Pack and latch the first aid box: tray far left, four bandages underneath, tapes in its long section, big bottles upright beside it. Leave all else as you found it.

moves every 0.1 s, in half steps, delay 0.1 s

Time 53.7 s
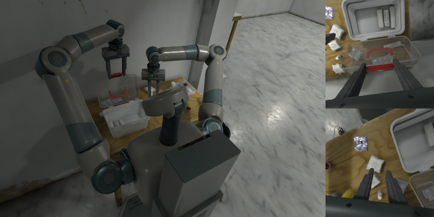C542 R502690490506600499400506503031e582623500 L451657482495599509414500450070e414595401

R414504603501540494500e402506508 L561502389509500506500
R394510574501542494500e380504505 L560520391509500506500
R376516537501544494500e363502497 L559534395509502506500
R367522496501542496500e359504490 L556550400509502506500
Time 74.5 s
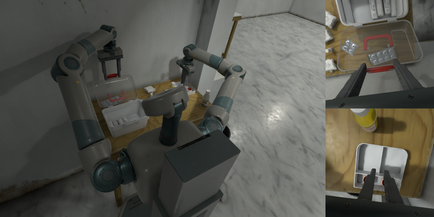C542 R556714556500600500453500588022e618649497 L440672501500600500413500450070e417611419

R500538498
hold
hold
hold
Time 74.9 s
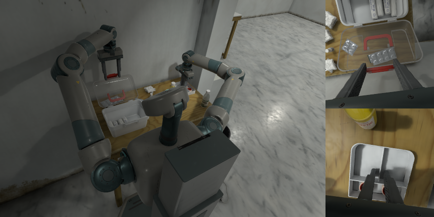C542 R556723556500600500453500588022e618653497 L440672501500600500413500450070e417611419

R499496498500500500478
hold
R499498498
hold
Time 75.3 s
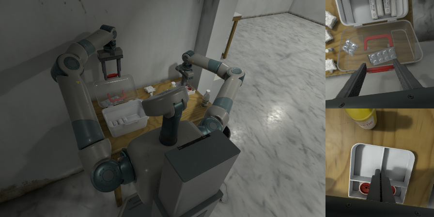C542 R556723556500600500453500588001e618653497 L440672501500600500413500450070e417611419

R501494496
R501472496
R501444496e494476499
R503408488e497460493
R505382477
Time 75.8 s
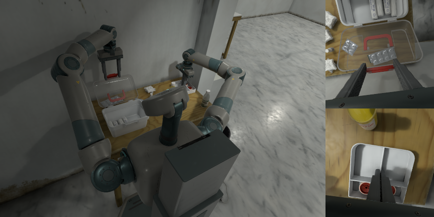C542 R556718556500600500453500588001e618652497 L440672501500600500413500450070e417611419

R511366463
R509364453
R496374437500498500500
R475392422
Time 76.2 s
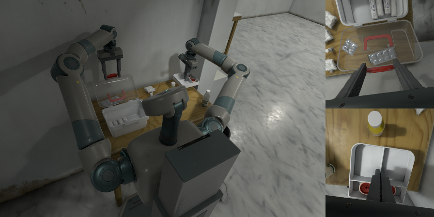C542 R558697550500600500453500588001e620644494 L440672501500600500413500450070e417610419

R446424407
R423454400e477466503
R407480396e468466507
R401494395
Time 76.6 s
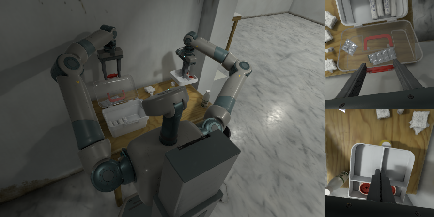C542 R549685535500600501452499588001e620638493 L440672501500600500413500450070e417610419

R399500394498498500500
R397502396
R397504396e436468518
R395504395e430464517
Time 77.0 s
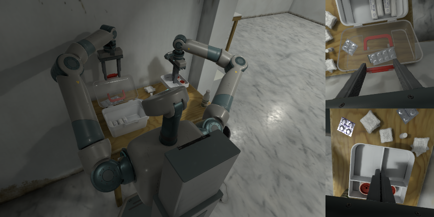C542 R532684518501600501451500587001e613633495 L440672501500600500413500450070e417610419

R397504394e421460514
R395502394e412462515
R395502395e405460513
R397502396500498502500e399464511
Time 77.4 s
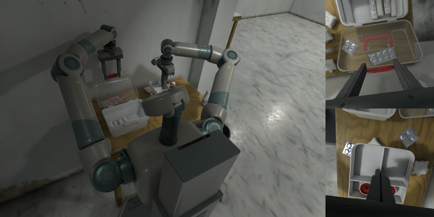C542 R515685501501600500451500587001e600626497 L440672501500600500413500450070e417611419

R397504396e391464508
R397506396e387464502
R395506397e380466497
R392508401e373468491
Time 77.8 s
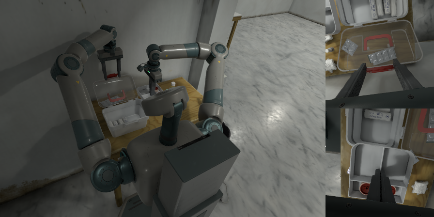C542 R497686484501600501450500587001e583619498 L440672501500600500413500450070e417610419

R391510403e369474488
R390512407e367478481
R390514407e366484477
R389514411500498502500e367490471
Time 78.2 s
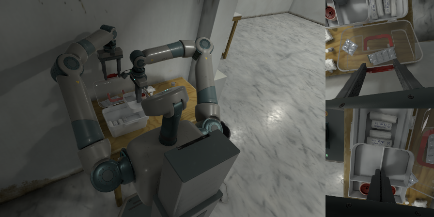C542 R479688468501600500450500587001e561613496 L440672501500600500413500450070e417610419

R401512422e382494470
R418510436e404498471
R450506460
hold
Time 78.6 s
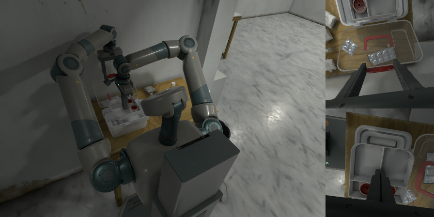C542 R463690456501600500450500586001e540611491 L440672501500600500414500450070e417610419

R496500493
hold
hold
hold
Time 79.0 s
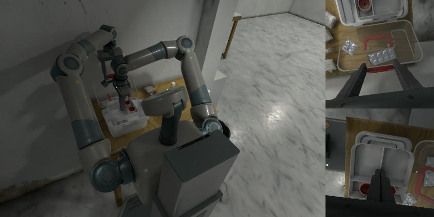C542 R461691454500600500450500586001e537611489 L440672501500600500413500450070e417610419

hold
hold
R502498500
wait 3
R488512489
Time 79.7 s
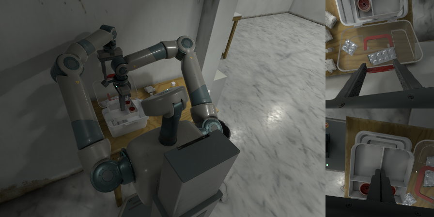C542 R461691455500600500450500586001e537611490 L440672501500600500413500450070e417610419

R475524482
R474534482
R482534488
R493534494
